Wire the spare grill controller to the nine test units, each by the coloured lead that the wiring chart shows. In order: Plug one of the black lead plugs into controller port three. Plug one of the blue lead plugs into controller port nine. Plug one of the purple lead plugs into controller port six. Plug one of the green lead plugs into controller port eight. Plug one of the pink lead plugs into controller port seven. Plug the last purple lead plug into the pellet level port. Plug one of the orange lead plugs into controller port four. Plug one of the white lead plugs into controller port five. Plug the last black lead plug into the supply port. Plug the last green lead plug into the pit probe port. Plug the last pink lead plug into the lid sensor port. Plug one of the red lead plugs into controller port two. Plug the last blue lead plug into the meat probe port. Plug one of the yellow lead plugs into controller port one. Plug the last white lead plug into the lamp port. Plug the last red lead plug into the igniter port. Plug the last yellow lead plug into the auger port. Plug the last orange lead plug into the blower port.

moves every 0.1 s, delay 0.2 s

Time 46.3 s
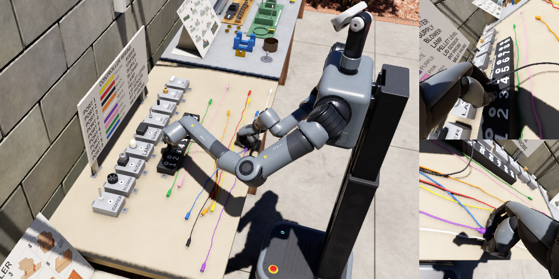C541 R550836619511599498420511559002t517530607i524553610m506544566r487541559e634795663 L471821603497599510524510404001t517463623i524443625m506447623r486457556e542768516

Rt500499500i501509499m500499507r500499506
R498500500t500498500i501511498m500499508r500499506
R498498500i501509499m500500506r500499505
R498497500i500504500
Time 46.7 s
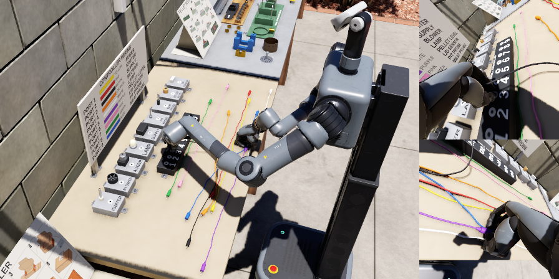C541 R550836619512599498420511559004t517530607i525557610m506544569r487541562e634795663 L471821603497599510524510404001t517463623i524443625m506447623r486457556e541768516

R499494501
R499490502501500502500
R499488505502500505500
R500488507503500508500
